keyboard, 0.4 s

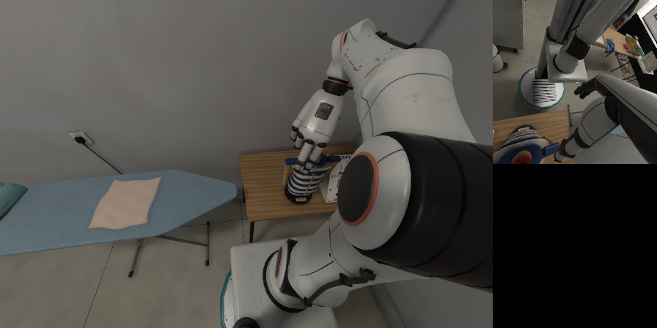R 225 402 401, 9 97 25, -52 26 -81, 136, tips 21 -16 175, 34 148 177, 9 149 178, -14 57 94, -30 56 84. Base. Camera 921, 0 76 64, 100 0 0

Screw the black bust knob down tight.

esc
